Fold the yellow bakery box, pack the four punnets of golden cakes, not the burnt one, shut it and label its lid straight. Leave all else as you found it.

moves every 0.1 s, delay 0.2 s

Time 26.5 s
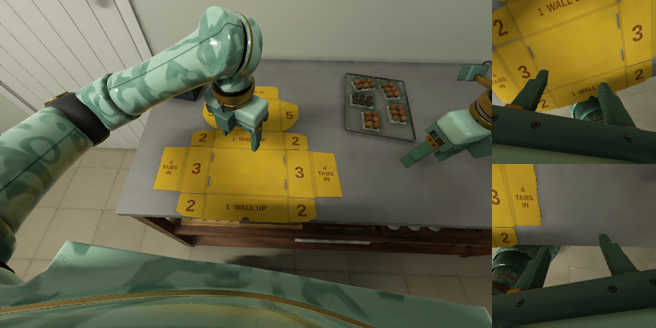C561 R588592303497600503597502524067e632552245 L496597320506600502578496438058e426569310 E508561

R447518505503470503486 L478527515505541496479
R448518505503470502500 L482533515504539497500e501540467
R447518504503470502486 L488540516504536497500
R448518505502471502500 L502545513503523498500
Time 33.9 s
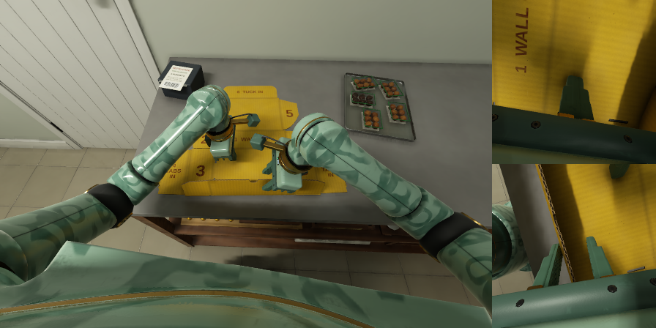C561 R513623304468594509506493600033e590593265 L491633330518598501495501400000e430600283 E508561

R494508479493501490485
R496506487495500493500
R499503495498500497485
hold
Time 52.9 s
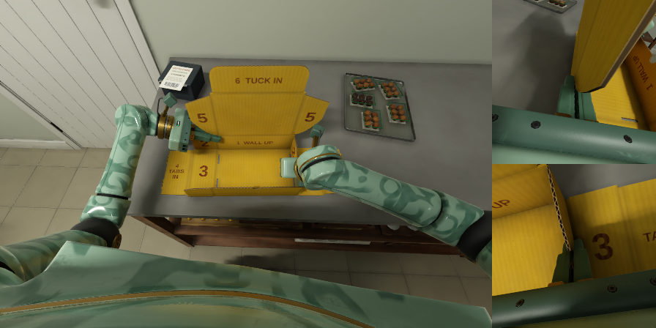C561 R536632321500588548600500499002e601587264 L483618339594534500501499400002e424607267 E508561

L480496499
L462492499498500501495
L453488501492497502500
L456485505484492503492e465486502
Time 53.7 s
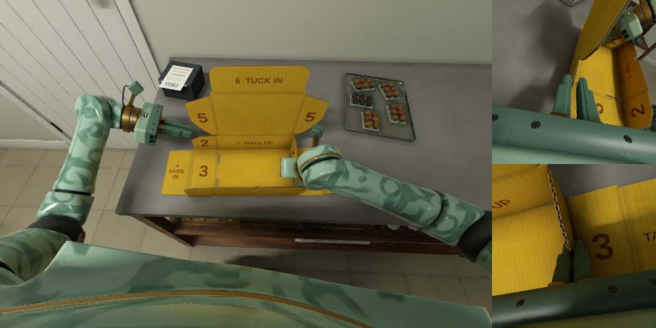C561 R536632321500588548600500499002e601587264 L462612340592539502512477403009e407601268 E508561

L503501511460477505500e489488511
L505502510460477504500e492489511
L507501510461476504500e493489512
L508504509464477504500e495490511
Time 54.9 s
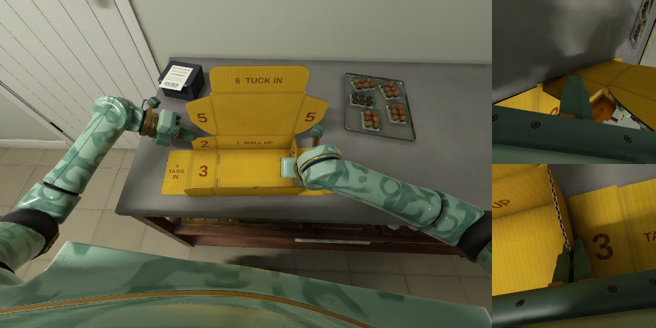C561 R536632321500588548600501499002e601587264 L468624337577563512564424488000e397596263 E508561

R501506502500501499500 L523501481509492513500e513512481
L528501488507489512500e523516489
L530501496505485511500e535520497
L530500505503482510500e545521503
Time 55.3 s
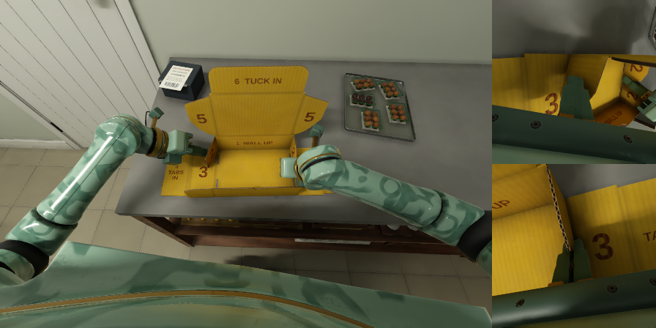C561 R536632321500588548600500500002e601587264 L476624328562573528578440484000e402602255 E508561

L528499514502482510500
L524499519501483509500
L515500515500489506500
L503498505500497502500
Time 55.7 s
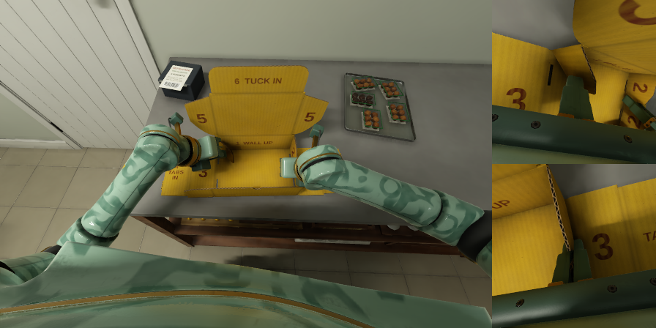C561 R536632321500588548600500500002e601587264 L486624329545578543587451499000e416608256 E508561

R501506502 L487488488498503498500
L473477476495507494500
L469476472489516486500
L469479473484524479500
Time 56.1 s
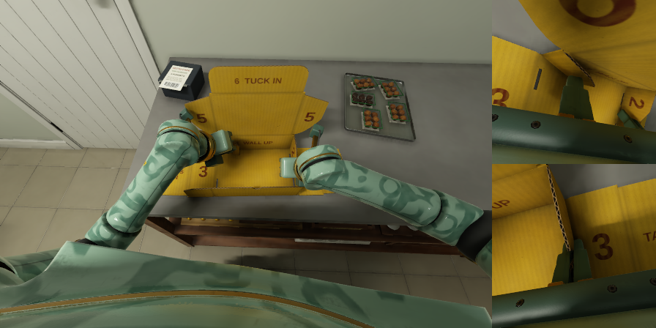C561 R536632321500588548600500499002e600587264 L486620329540580545588453506000e418608257 E508561

L468483467483523479500
L468489459485517483500e453476475
L471496452489510489500e466481459
L474502450492504494500e476484450
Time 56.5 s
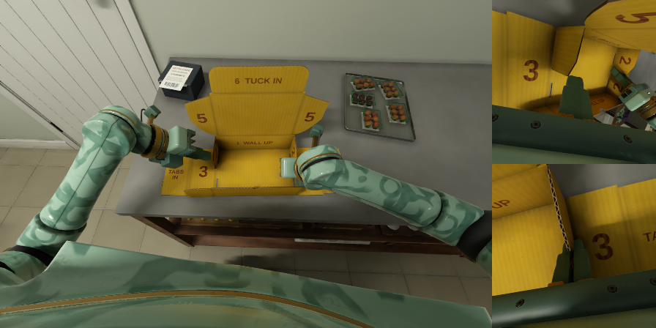C561 R536632321500588548600500500002e601587264 L473612315568572514574432495000e396598251 E508561

L480506453494502497500e484486449
L487509459495501498500e493488455
L501513474e504498471
L514517488498500500500e514509488
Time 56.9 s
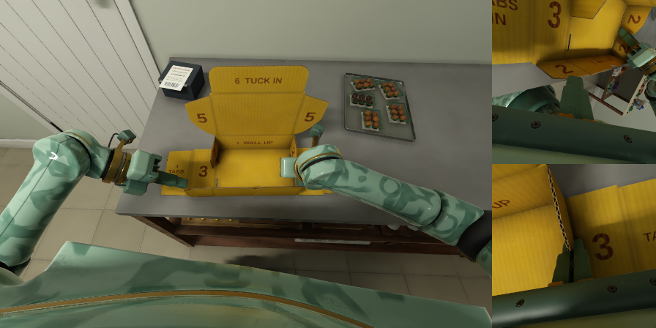C561 R536632321500588548600500500002e601587264 L464613298574567503568426498000e389594235 E508561

L518522498e519514497
L515524502e519514499
L507517512e511510509
L500506523e503506521
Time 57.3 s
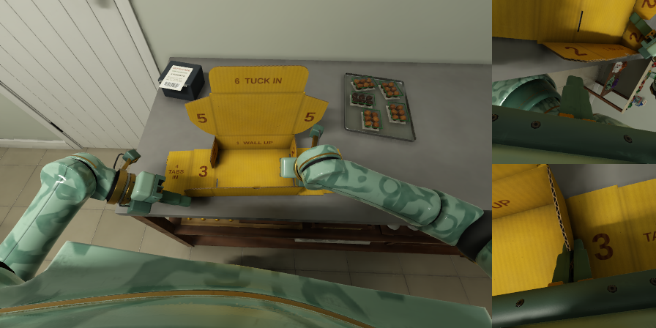C561 R536632321500588548600500499002e600587264 L467620291574567501567426500000e394596227 E508561

L497500530e500504529
L499500531e502504531
L507500530e506506531
L514500528e512507530
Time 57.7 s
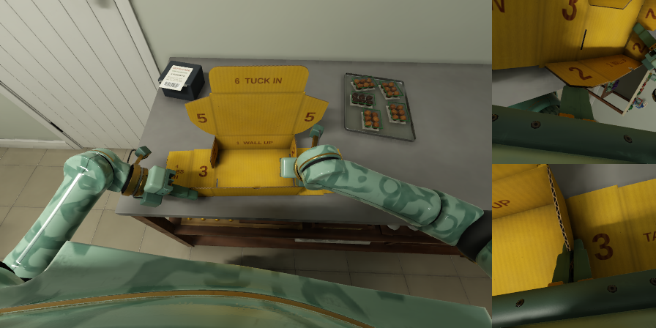C561 R536632321500587548600500499002e601587264 L468624298574567500567426500000e397599234 E508561

L522500523e517509525
L527500516e520509520
L531500507e520510513
L531499499e520510506
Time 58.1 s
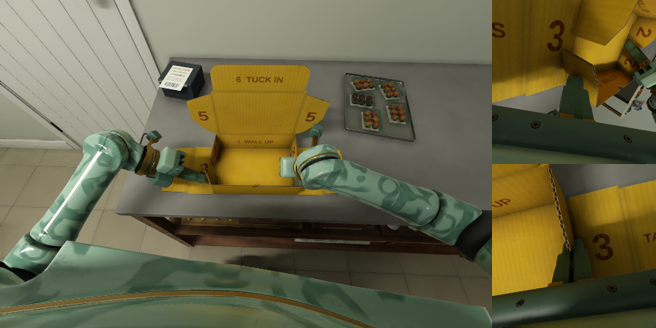C561 R536632322501587548600500498002e600587264 L475624310574567500567426500000e403603249 E508561

L529499490
L525499484
L515500487
L506500494
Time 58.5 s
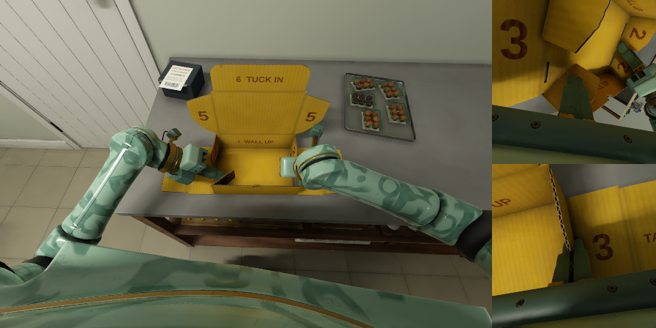C561 R536632321501587548600500498002e600587264 L488624308574567500567426500000e410607249 E508561

hold
hold
hold
L487488513
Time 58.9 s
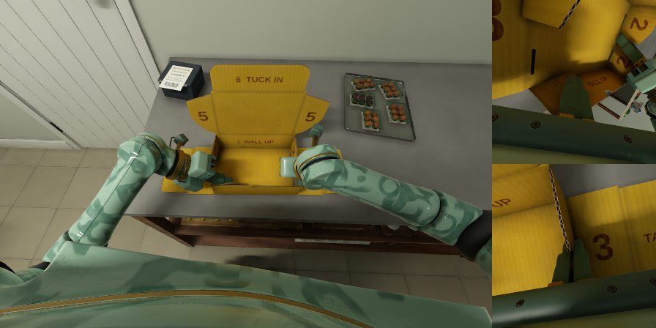C561 R536632321501587548600500499002e600587264 L490624306574567501567426500000e411607248 E508561

L473476524e479487524
L463471527e472482525
L460474522e470480518
L456485517e471481507
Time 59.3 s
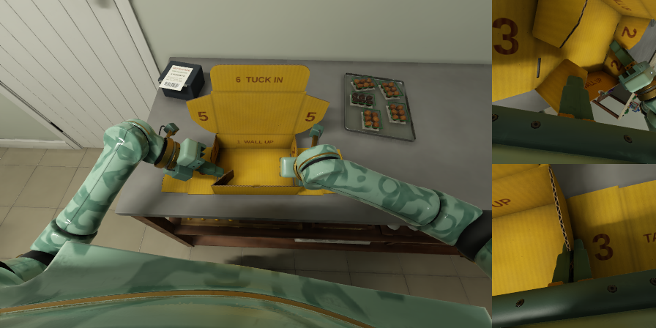C561 R536632321501587548600500499002e600587264 L481616313574567501567426500000e403602255 E508561

L452499514500501500500e475484497
L450509511e479487491
R501506501500500500500 L450513510500501500500e483489490
R501506501500500502500 L450515509e486489492
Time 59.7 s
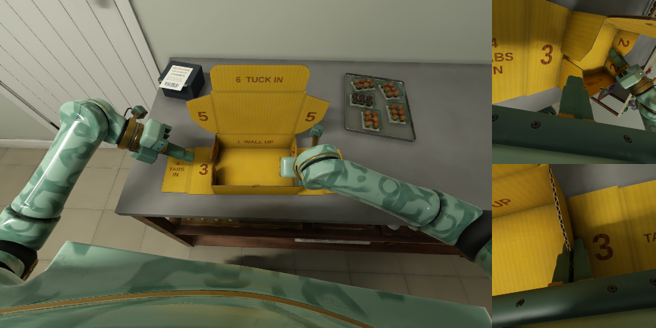C561 R536632321501587549600500499002e600587264 L464613319574567500567426500000e395597256 E508561

R501506500500500504500 L452516510500501500500e489491496
R501505500500500505500 L459523510500501499500e496497499
R501505500500500505500 L473529510e505504502
R500505500500500505500 L503527507500500499500e515512503
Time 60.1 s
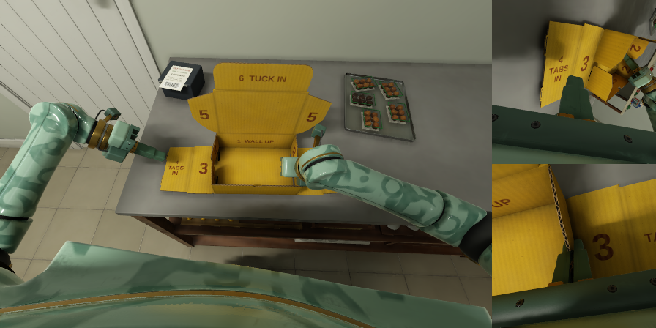C561 R536632321497587549600504499002e602587263 L441621323575566499566425499000e388592253 E508561

R500505500500500504500 L530520504500500498510e522517504
L540508501500500499507e521515503
R495506499500499502500 L543496499501500498515e518512502
R493506499500500500500 L541487497502501497500e513509500
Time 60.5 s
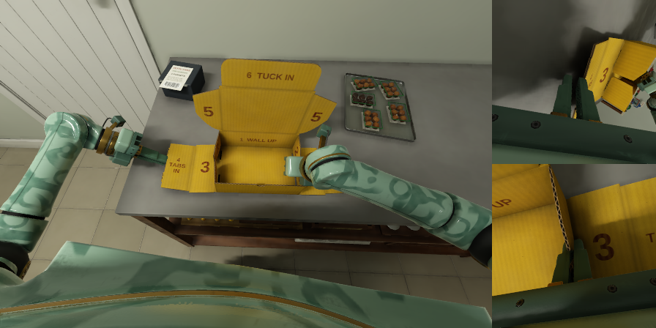C561 R538632322495587549600507499003e604586262 L444629326577564500564423498006e393596254 E508561

R497507500500501496500 L529476501505500496522e507505500
R497507500500501495500 L524473501507500496500e507505500
R498508500499501494500 L529476501508500496511e512508500
R498508500499501495500 L532481502508501497500e516509501
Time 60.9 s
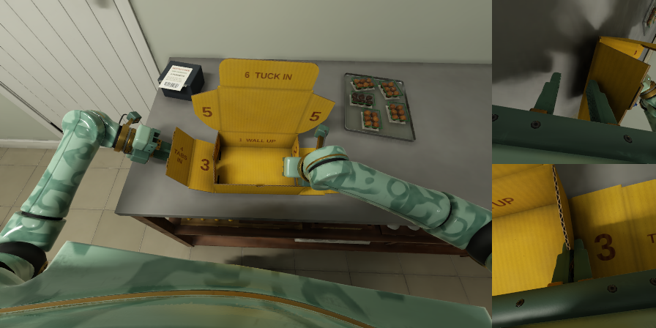C561 R537632322496587550600505500003e603586263 L458622325579561502561421495037e397599255 E508561

L533485502508501497508e519510502
L534488502508500498500e521511501
L533491501508500499500e522511501
L528496500507499504500e519508502
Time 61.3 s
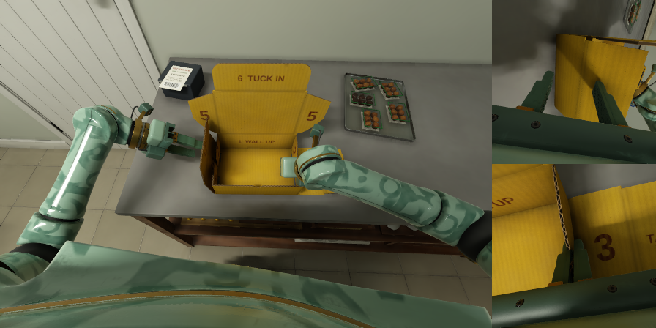C561 R536632322500587549600500499003e601587264 L473614326581557510558420484056e406604255 E508561

L522501500506497510500e515505503
L516503500507495515500e512504504
L511505500508494518500e511503505
L507507501508493520500e511503505
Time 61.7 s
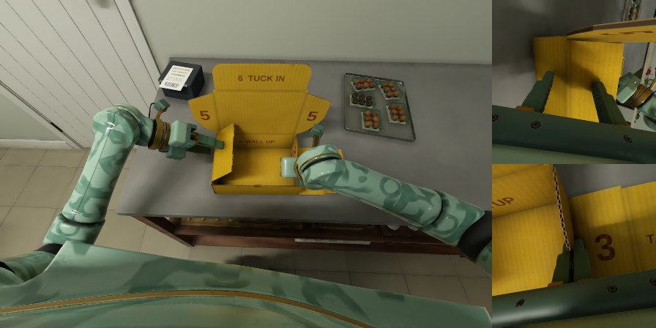C561 R536632322500587549600500499003e601587264 L482613326575563517566428478055e412606256 E508561

L504507501508492520500e513503506
L502508502507491520500e516504505
L501509503507491520500e519504505
L500510503507490521500
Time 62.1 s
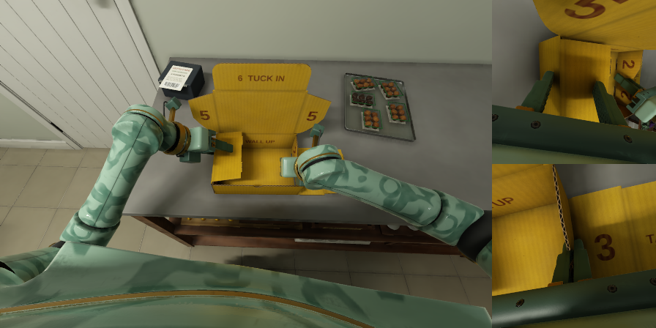C561 R536632322500587549600500499003e601587264 L485615326553578533585451479056e416607258 E508561

L500510503507490520497
L499510503506490520500
L498512503506490519495
L497516503505490517500
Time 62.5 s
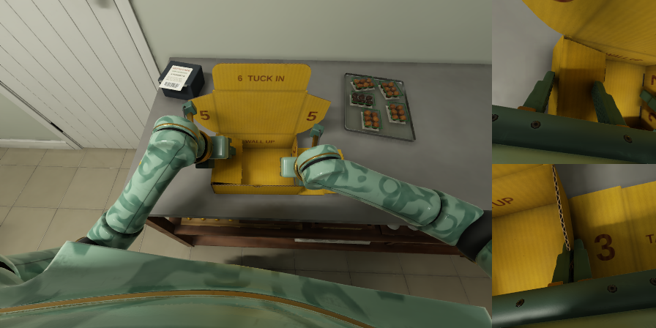C561 R536632322500587549600500499003e600587264 L485619327524585547597480488053e425609259 E508561

L495520503504491515491
L491520502503492513500
L490518502501493511488
L490511501
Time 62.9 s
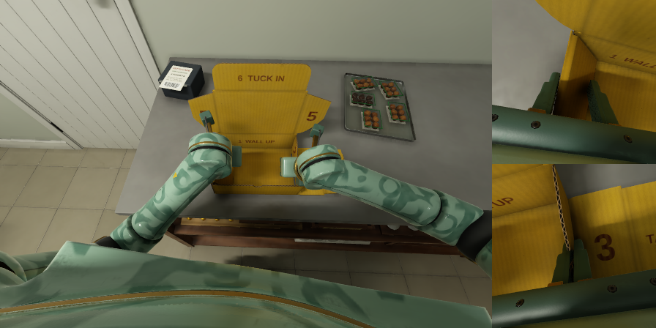C561 R536632322500587549600500499003e600587264 L483626328494583555600506503039e433611259 E508561

R498507500 L492509500499498503490
L489509500499499503490
L489509500498499504490
L490509500498498504490
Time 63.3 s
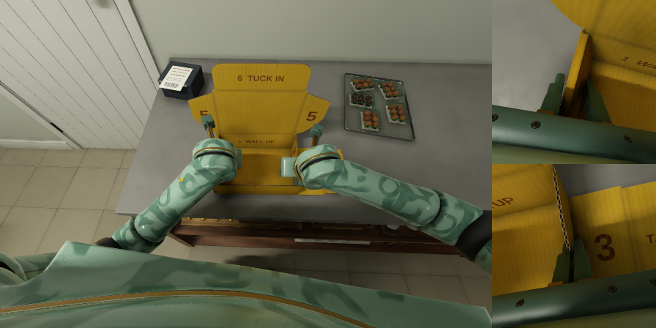C561 R536632322500587549600500499003e600587265 L481627328491582556600508505026e432611258 E508561

L490509500498498504490
L492509501498498505490
L493510501498498505490
L496509501498498504493
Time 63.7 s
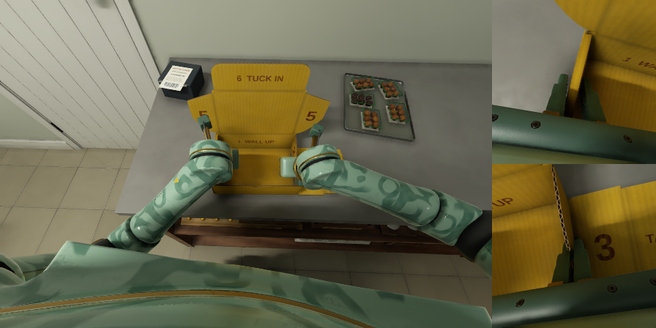C561 R536632322500587549600500499003e600587265 L479627328491582556600508505015e431611258 E508561

L496509501498498504493e501500502
L496509501498498504493
L496509501498498503500
L497509500498500498500
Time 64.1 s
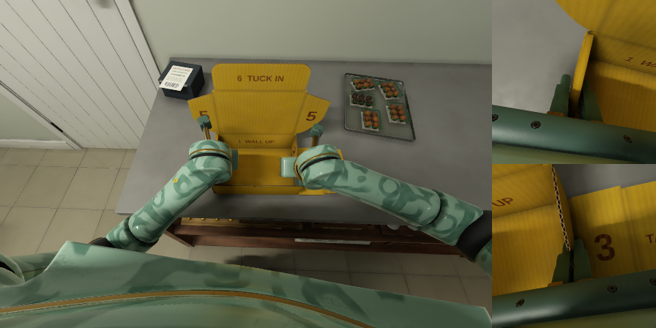C561 R536632322500587549600500499003e600587265 L479627328492582556600507503013e429610259 E508561

L498510500498503494500
L498512500498502496500
L497516500498500500500
L497519500
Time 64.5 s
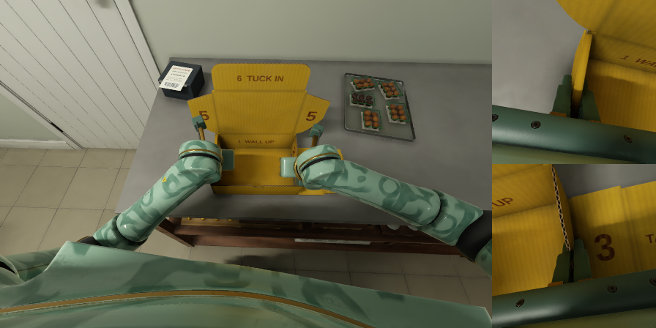C561 R536632322500587549600500499003e600587265 L480627328502583556600499498009e424609259 E508561

L497522500
L498521500498500500506
hold
hold
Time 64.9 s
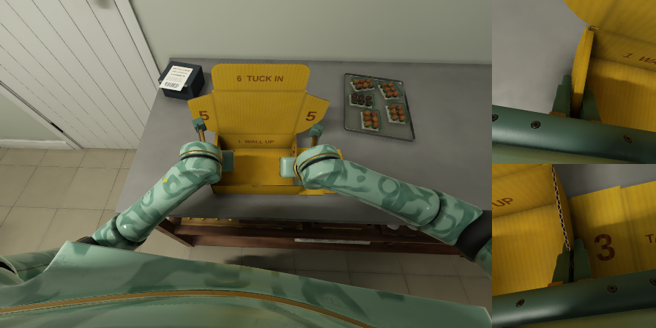C561 R536632322500587549600500499003e600587265 L480629328501583556600499498010e424609259 E508561

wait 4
R500501501500500500500
hold
hold
hold
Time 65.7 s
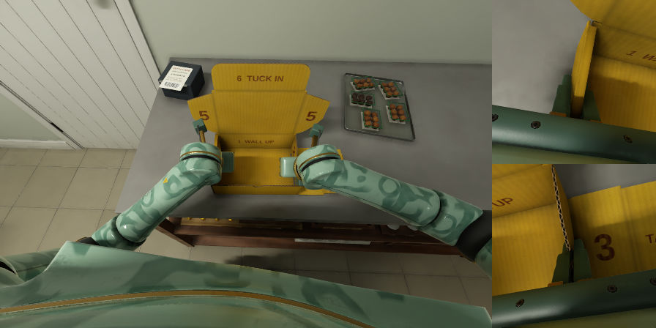C561 R536632322500587549600500499003e600587264 L480630327501584555600499498009e424609258 E508561

R500500501 L497510502
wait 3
R500500501500500500521 L499508501500500500490
R500498500500500500523 L501506501
R499485497
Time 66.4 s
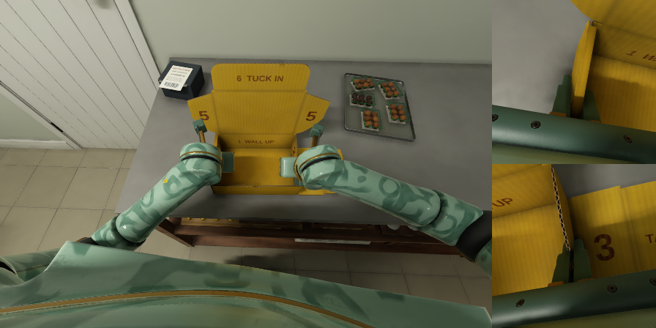C561 R536632322500587549600500499022e600587264 L480630327501584555600499499009e424609258 E508561

R500470495499500500500
R506461494498499503500
R513462495495497507488
R527475497491494513500
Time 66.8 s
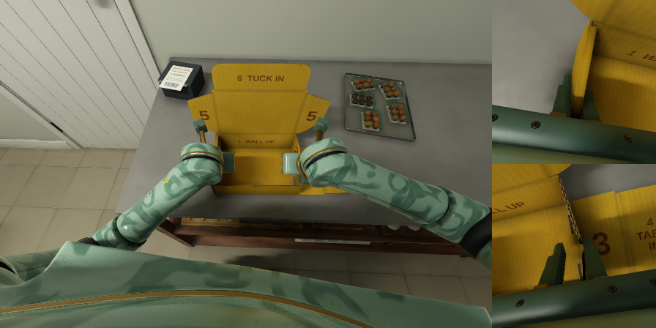C561 R536624320500588548600501499026e601586265 L480630327501584555600500499009e424609258 E508561

R538488500487492519482
R544495501486491523500
R545495501486492524495
R545499503486493524500 L500505500
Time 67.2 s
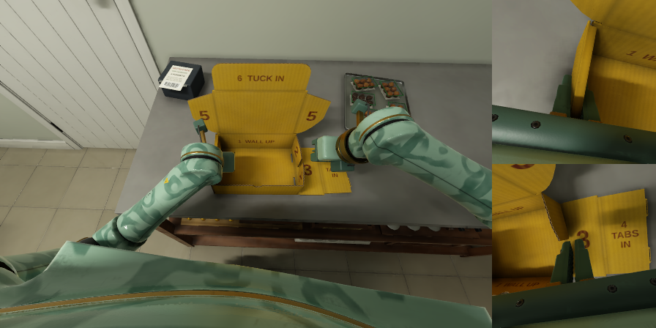C561 R548614319477591535597522506005e615576259 L480630327501584555600500499009e424609258 E508561

R544505504486494524500 L500505500500500499500
R542512506486495523500 L500505500500500497500
R538519506487496521500 L500504500500500496500
R528528506489498519500 L499504500500500495500
